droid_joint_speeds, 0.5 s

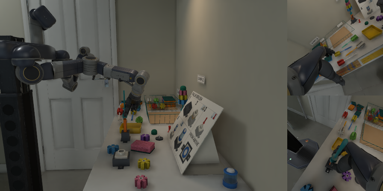R joints -35 93 108 52 -84 -104 -98, 497 -47 907, -37 -21 -90, -6 98 -21, 21, tips 14 30 124, 24 65 125, 6 66 125, -10 41 59, -21 40 54. L joints -82 -66 147 121 87 -113 7, 292 407 1070, 0 0 -100, -100 0 0, 96, tips 15 12 123, 21 -106 124, 4 -106 125, -13 -107 122, -28 -104 102. Torso joints 535. Base. Camera 572 -1153 1204, 3 98 -17, 100 -3 -2

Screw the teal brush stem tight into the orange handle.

[-0.37, 0.21, 0.07, 1.13, 0.49, 0.73, 1.01, 0.94, 0.000, 0.003, -0.002, 0.000, 0.000, 0.000, 0.000, 0.000, 0.000, 0.000, 0.003, -0.005, -0.001, 0.002, -0.005, 0.00, 0.00, 0.00, 0.00, 0.00, 0.00, 0.00, 0.00, 0.000, 0.000, 0.000, 0.000, 0.000, 0.000, 0.000, 0.000, 0.000, 0.000, 0.000, 0.000, 0.000, 0.000, 0.000, 0.000, 0.000, 0.000, 0.000]
